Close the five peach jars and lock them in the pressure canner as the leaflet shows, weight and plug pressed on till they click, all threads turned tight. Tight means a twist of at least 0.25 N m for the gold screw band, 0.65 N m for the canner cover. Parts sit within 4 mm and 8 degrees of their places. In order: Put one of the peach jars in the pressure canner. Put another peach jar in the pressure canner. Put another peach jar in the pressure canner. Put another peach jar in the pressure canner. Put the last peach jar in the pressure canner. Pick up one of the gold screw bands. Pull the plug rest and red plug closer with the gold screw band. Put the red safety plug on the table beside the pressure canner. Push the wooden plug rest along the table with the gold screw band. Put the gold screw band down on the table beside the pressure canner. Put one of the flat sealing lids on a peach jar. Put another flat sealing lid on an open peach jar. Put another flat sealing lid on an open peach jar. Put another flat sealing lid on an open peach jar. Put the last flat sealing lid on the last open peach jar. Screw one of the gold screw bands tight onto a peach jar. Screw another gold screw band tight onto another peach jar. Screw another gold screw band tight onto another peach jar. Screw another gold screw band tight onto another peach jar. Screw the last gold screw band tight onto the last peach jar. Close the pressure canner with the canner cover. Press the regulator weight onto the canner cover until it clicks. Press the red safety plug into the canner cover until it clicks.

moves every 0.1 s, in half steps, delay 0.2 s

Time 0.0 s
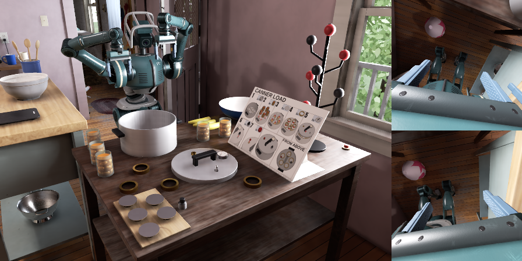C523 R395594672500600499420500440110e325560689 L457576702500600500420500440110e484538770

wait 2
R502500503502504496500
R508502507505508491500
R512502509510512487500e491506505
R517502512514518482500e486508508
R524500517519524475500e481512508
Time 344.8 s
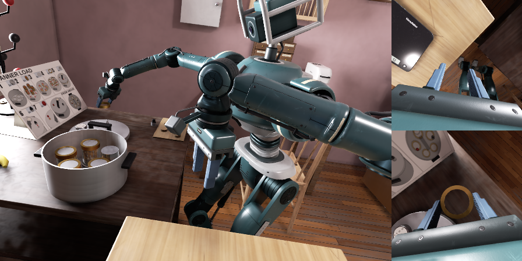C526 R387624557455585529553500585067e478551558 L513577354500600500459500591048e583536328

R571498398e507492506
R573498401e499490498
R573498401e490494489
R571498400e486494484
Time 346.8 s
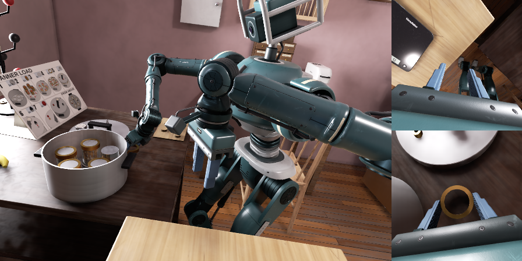C526 R443641477455585528553500585067e463557526 L513577354500600500459500591048e583536328

Re500502500
hold
hold
R500504500500500500517
hold
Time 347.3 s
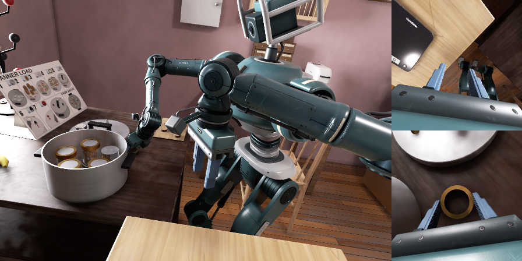C526 R443643477455585528553500585067e463558525 L513577354500600500459500591048e583536328

hold
hold
R500498502499500498500
R502498500490500483500
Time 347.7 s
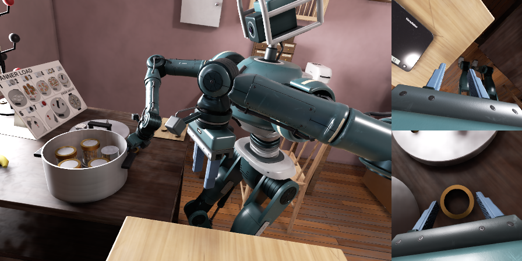C526 R443644477455585528553500585084e463558525 L513577354500600500459500591048e583536328

R502498500479500468500
R502500500471500453500
R504502499468500447500
R503502497471500453500
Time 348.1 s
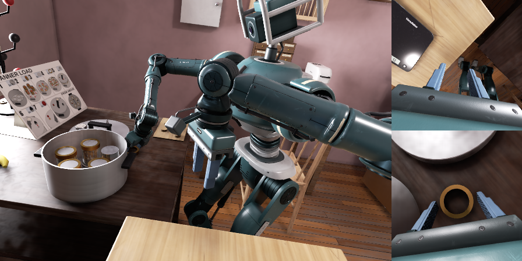C526 R443644477465591522553500585084e464557530 L513577354500600500459500591048e583536328

R501502496478500465473
R500502498486500480500
hold
hold
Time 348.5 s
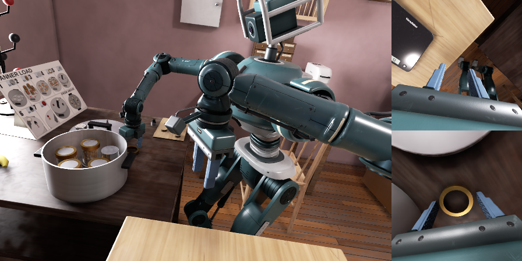C526 R444644477497600502553500585078e467557540 L513577354500600500459500591048e583536328

hold
hold
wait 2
R500488500
R502472500500498500500e501484504
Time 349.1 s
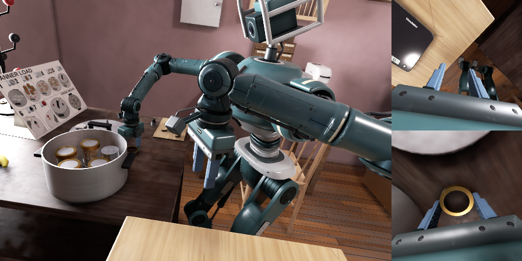C526 R444644477500600500553500585067e468558541 L513577354500600500459500591048e583536328

R505452495500488500500e501476504
R511442488500472500500e500472502
R522438479500444500500e498474500
R530444471500420500500e496476491
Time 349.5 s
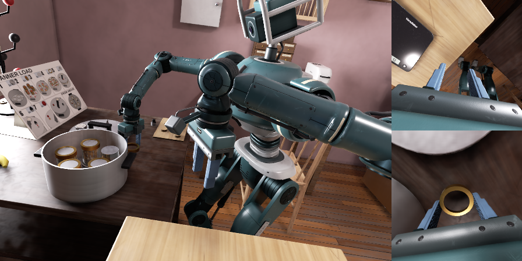C526 R444639476500600500550500587067e468555542 L513577354500600500459500591048e583536328

R534446465500410498500e494476484
R534446463500408498500e493476480
R536446464500408498500e493480480
R536446464498408500500e493476478
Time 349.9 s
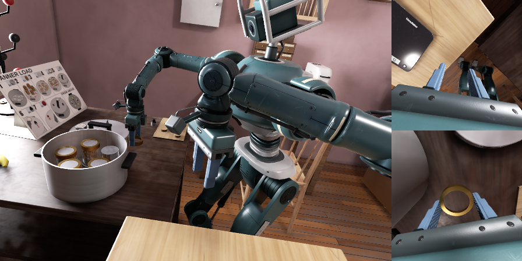C526 R450626471500600500500500600067e467549540 L513577354500600500459500591048e583536328

R534450465498408500500e494474476
R532450465500408500500
R527452466500408498500
R520456468500406498500
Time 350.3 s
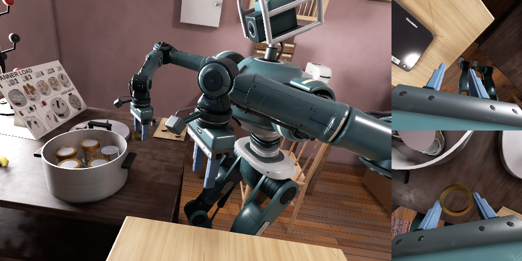C526 R457615463499600500437500578067e466544536 L513577354500600500459500591048e583536328

R512464470500408498500
R505466470498408500500e496484476
R497470470498408500500e496484474
R490476473498408500500e496492476
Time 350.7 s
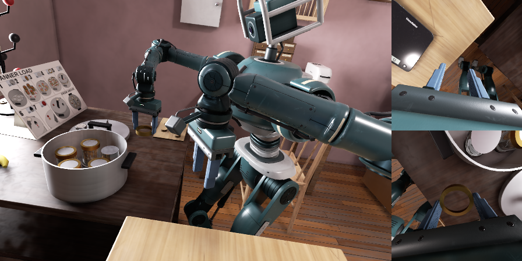C526 R462606456500600501402500521067e464541530 L513577354500600500459500591048e583536328

R484480473500408500500e494498474
R479484476500408500500e495500478
R473488477500408500500e496502476
R466492479498408500500e496504476
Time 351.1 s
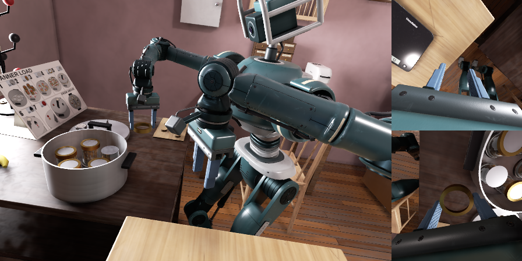C526 R460600450500600500411500455067e463539525 L513577354500600500459500591048e583536328

R460494479498406500500e496504476
R455498480498406500500
R455500480500408500500
R454500480500408500500
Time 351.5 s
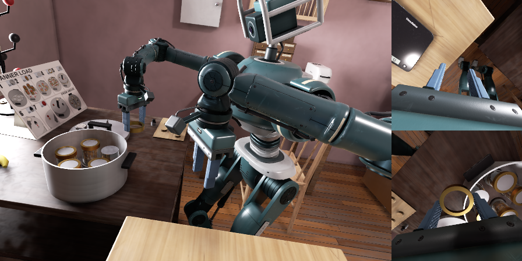C526 R453598445500600500459500409067e462539520 L513577354500600500459500591048e583536328

R452500479498406500500e497504470
R451504481498406500500
R453518482498410501500
R459536483500418502500
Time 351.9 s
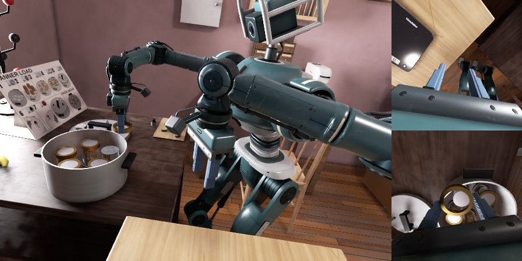C526 R443598441501600500525500403067e462542514 L513577354500600500459500591048e583536328

R474548489500446500500
R489552495500476500500
R498534500
R500512500
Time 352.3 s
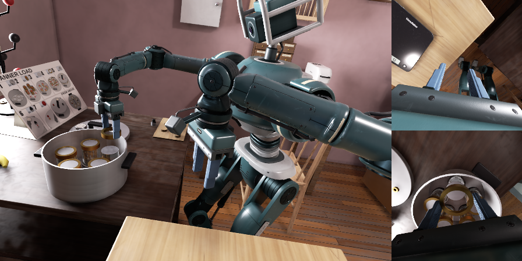C526 R435604438500600500572500431067e461547508 L513577354500600500459500591048e583536328

hold
R500500500
R500502500
R498518501e500502500
R496534501e500506498
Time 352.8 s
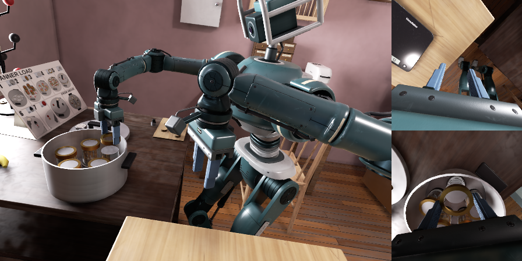C526 R435609438500600500574500433067e461549508 L513577354500600500459500591048e583536328

R494540500e500514498
R496536499
R498526500
R498520500
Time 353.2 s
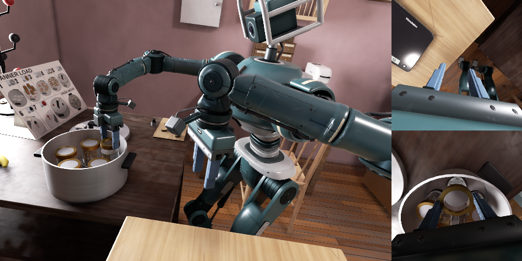C526 R434615438500600500574500433067e461551507 L513577354500600500459500591048e583536328

R498518500
R500518500
hold
hold
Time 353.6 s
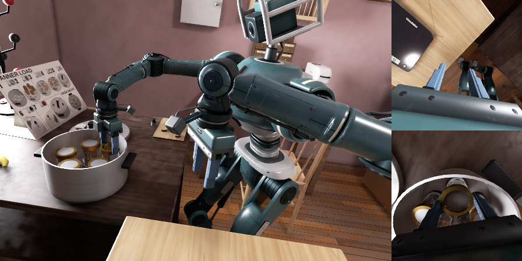C526 R433620438500600500574500433067e461553507 L513577354500600500459500591048e583536328

hold
R500506500500530500500
R500512500500562500500
R500510502500586500500
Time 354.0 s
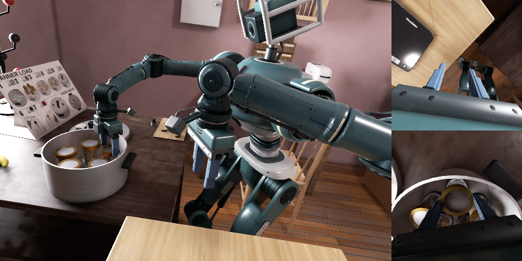C526 R433621438500600500574500433067e461554507 L513577354500600500459500591048e583536328

R500510502502598500500e500498500
R500510502502606500500e499496496
R500510502502608500500e499500496
R500510502502608500500e499502496
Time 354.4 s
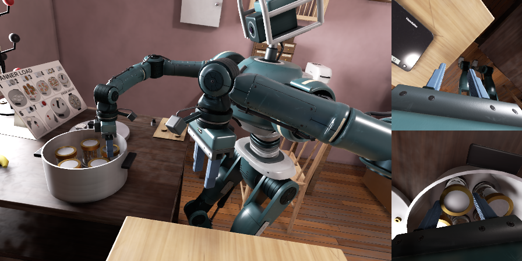C526 R433621438500600499527499404067e461554507 L513577354500600500459500591048e583536329

R500510502502606500500e499502496
R500510502502606499500
R500510502502608499500
R501510502502608499500
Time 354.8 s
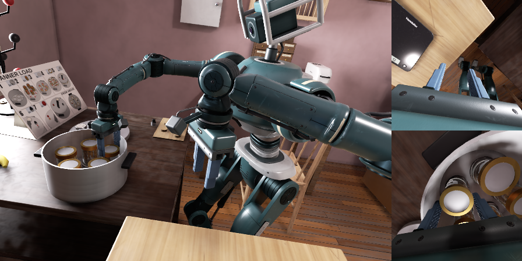C526 R433621438500600499451499413067e461554507 L513577354500600500459500591048e583536329

R501510502502608499500e499500496
R501510502502608499500e500494498
R501510502502606499500
R501510502502606499500
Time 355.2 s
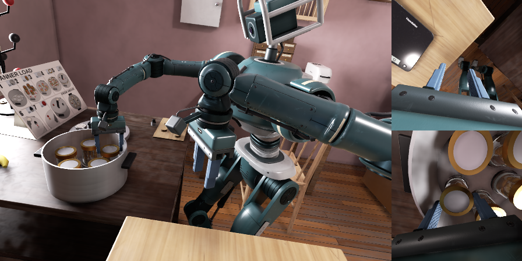C526 R433622438500600499404499473067e461554508 L513577354500600500459500591048e583536329

R502510500502608499500
R502510500500608498500e500502500
R502508500500606498500e499498496
R502508500500606498500e499500496
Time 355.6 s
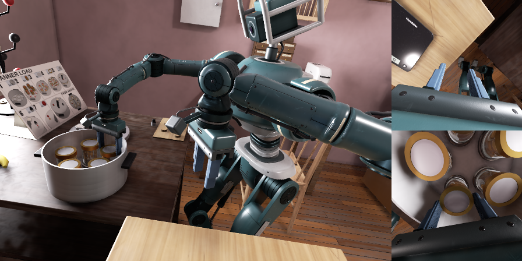C526 R434622438499600500412499548067e461554507 L513577354500600500459500591048e583536328

R502508500500608498500e499502496
R500508500500608500500e500500500
R500508500500608500500
R500508500500608500500
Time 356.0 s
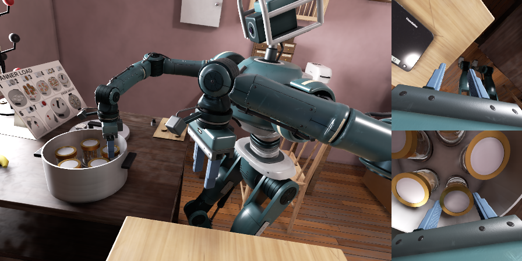C526 R434622438499600500471500596067e461553507 L513577354500600500459500591048e583536328

R500508500500606500500
R500508500500606500500e499500496
R500508500500608500500e499496496
R500508500500608500500e499498496
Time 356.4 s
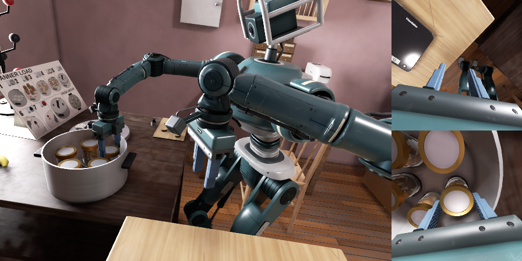C526 R434622438499600500547500588067e461553507 L513577354500600500459500591048e582536329

R500508500500606500500e500500500
R500508500502594500500
R500508500502576500510
R500508500500546500506
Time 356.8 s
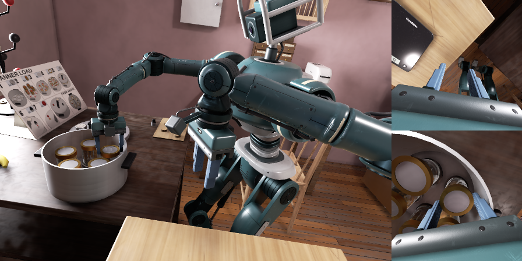C526 R434622438500600500595501530067e461552506 L513577354500600500459500591048e583536329

hold
hold
R500496500500494500500
R500480500500470500500
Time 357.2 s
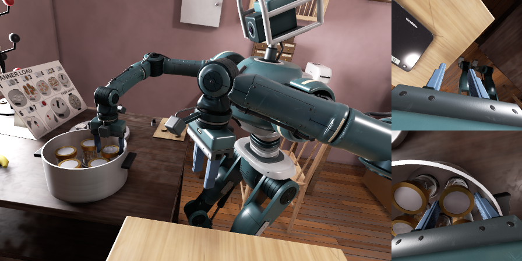C526 R434623438500600500600500494073e461553506 L513577354500600500459500591048e583536328

R500466500500440500500
R501472502500414500500e500484502
R500490502500398500475e500494502
R500500500500392500500e500502500
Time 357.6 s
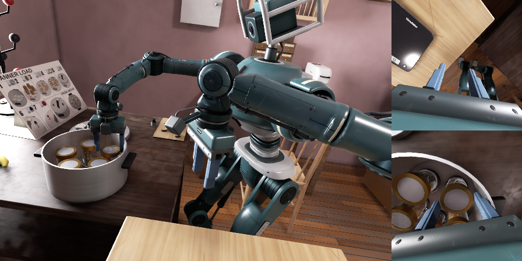C526 R434619438500600500599500516073e461551507 L513577354500600500459500591048e583536328

R502502500499392498500
R502500500499392498500
R500500502500394500500e501500502
R500500502500404500500
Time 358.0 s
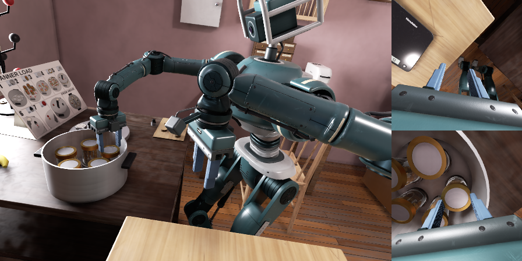C526 R434618438500600500560500580052e461551507 L513577354500600500459500591048e583536328

R500502500500420500500
R500514500500454500500
R500524500500490500500
R500524500500528500500
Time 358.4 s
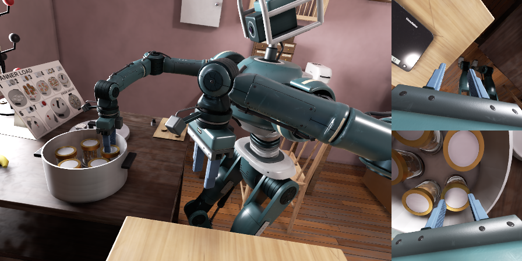C526 R434618438500600500495500600048e461552508 L513577354500600500459500591048e583536328

R500524500500562500500e499502496
R500532500500588498500
R500538500500602498500
R500544500502610499500
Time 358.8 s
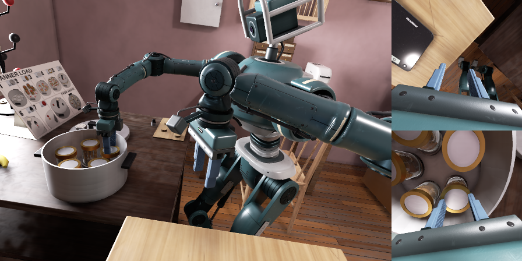C526 R434620438499600499510501600048e461552507 L514577354500600500459500591048e583536328

R500550500502612499500e501516494
R498550500500612498500
R498550500500608498500
R499550506502598499500
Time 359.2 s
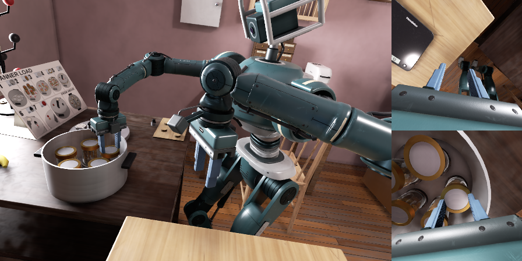C526 R434620438499600500576501566048e461552506 L514576354499600500459500591048e583536329

R498550508502584499500
R500550508502554499500
hold
hold
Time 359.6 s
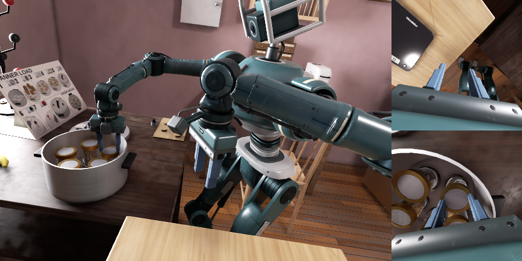C526 R434620437499600499600501504048e461552506 L514577354499600500459500591048e583536328

hold
R500534506e499506496
R501516504e500494500
R501502502
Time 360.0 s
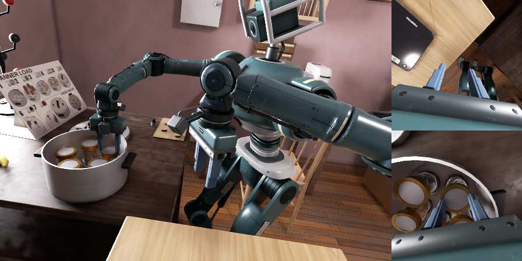C526 R434620437499600499600501497048e461553506 L514577354499600500459500591048e583536328

R500486502
R500460500
R498434501500502500500
R495416513500494500500
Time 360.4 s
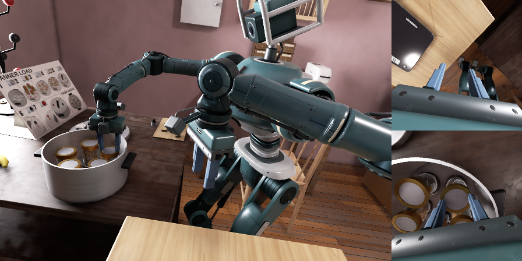C526 R434619437500600500600500495048e461551506 L513577354500600500459500591048e582536329

R486412530500482500500
R471444559500464500500
R457488586500446498500e503494561
R450520601500438498500e507508572
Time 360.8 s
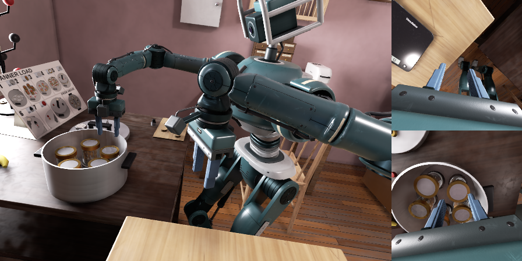C526 R432602440499600500600501500048e461544510 L513577354500600500459500591048e583536329

R447530602498438500500e508514568
R450534601500438500500
R452534599500436500500
R450534599500436500500
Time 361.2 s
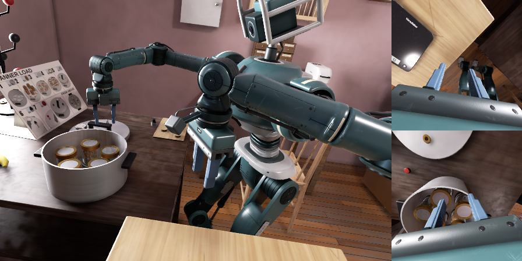C526 R423603460500600500591500541048e462544524 L513577354500600500459500591048e583536328

R450534601500436500500
R450534599500436500500
R450534599500438500500e512512528
R451532597500438500500e507510520
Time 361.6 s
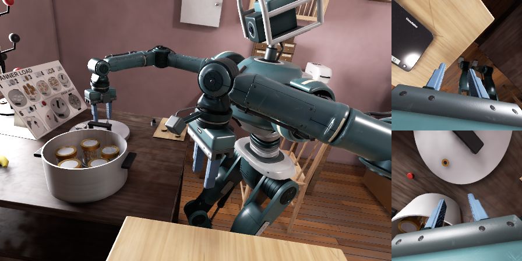C526 R412610481500600500563500578048e465549534 L513577354500600500459500591048e583536328

R454530593500440500500e505514512
R462526575500452500500e503512505
R472518553500464502500
R485508525500480502500
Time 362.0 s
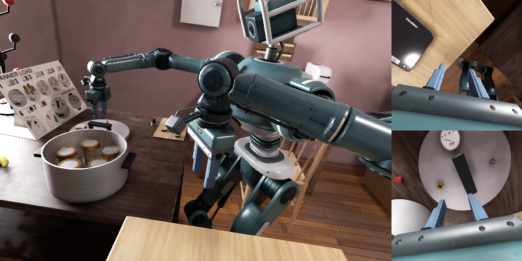C526 R402617502500600500523500597048e467552539 L513577354500600500459500591048e583536328

R496504509
hold
hold
hold
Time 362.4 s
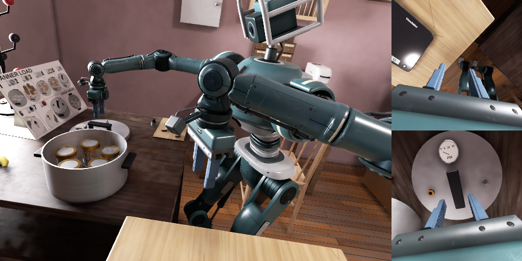C526 R398620510500600499507501600048e467554539 L513577354500600500459500591048e583536328

hold
hold
R499500498
hold
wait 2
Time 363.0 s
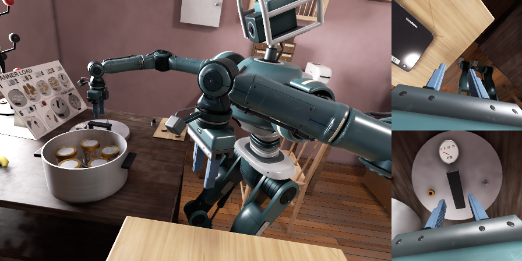C526 R398620509500600500507500600048e467554539 L513577354500600500459500591048e583536329

R500522502
R497546503500502498500
R497562503
R496566499
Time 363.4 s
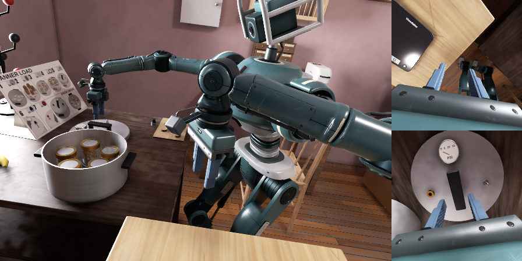C526 R398623510500600500507500600048e467554539 L513577354500600500459500591048e583536329

R498560500
R500546500
R500530500
R500518500
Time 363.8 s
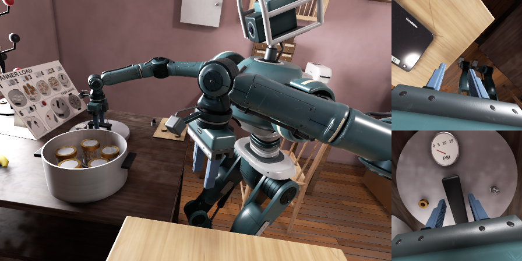C526 R397636510501600500508500600048e466561535 L513577354500600500459500591048e583536328

hold
R500502500
R500500500500500500471
hold
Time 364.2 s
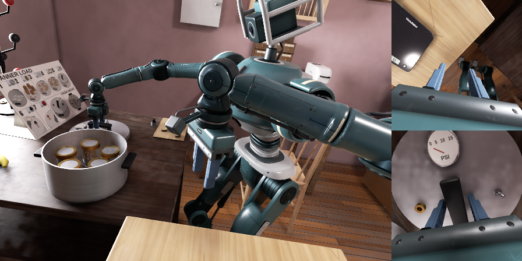C526 R398639510501600500508500600048e466563533 L513577354500600500459500591048e583536328

hold
hold
hold
hold
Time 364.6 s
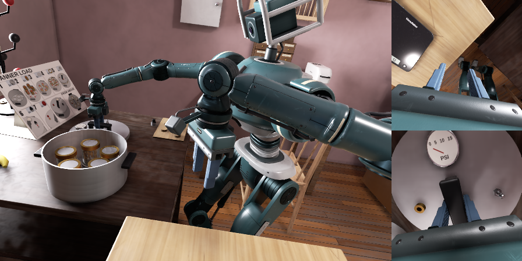C526 R398639510501600500508500600030e466563533 L513577354500600500459500591048e583536329

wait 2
R500488500
R500472500
R500444500
R499418498
R499388496e503444519
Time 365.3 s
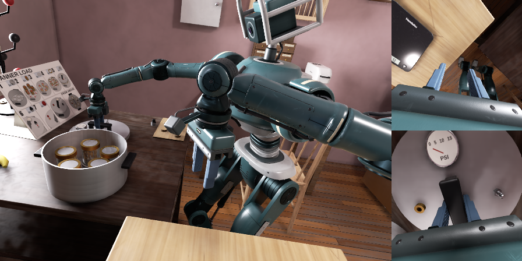C526 R398638510501600500508500600030e466563534 L513577354500600500459500591048e583536328

R500374494500500502500
R503370480500494502500
R512384460500488500500
R518404428500480502500
